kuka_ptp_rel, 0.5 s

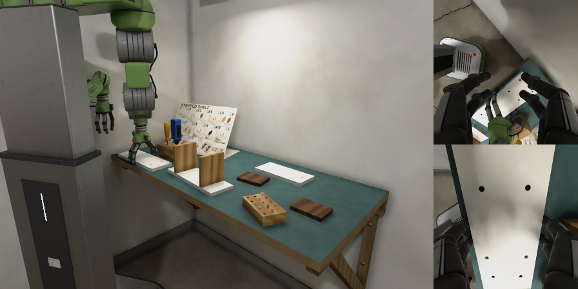R joints -31 8 50 27 31 -101 91, 496 54 15, 0 -1 -100, 88 -47 1, 117, tips 18 -66 146, 18 67 146, -18 67 146, -18 -66 146. L joints 6 -27 78 62 118 149 -52, 454 239 170, 0 1 -100, 97 26 0, 52, tips 18 34 147, 18 -34 147, -18 -34 147, -18 34 147. Torso joints 734. Base. Camera -760 -702 503, 93 26 -28, 27 -96 0

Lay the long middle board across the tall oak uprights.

R: PTP_REL {A1 0.04, A2 -0.67, A3 1.54, A4 0.15, A5 0.66, A6 -1.47, A7 0.61}
R: GRIP(97.8)
R: SET_thumb({thumb_x 0.0, thumb_y 39.9, thumb_z -2.3})
R: SET_index({index_x 0.0, index_y -56.3, index_z -10.4})
R: SET_middle({middle_x 0.0, middle_y -57.6, middle_z -13.0})
R: SET_ring({ring_x 0.0, ring_y 56.9, ring_z -10.1})
L: PTP_REL {A1 0.00, A2 -0.07, A3 0.03, A4 0.05, A5 -0.01, A6 0.01, A7 -0.01}
L: GRIP(51.8)
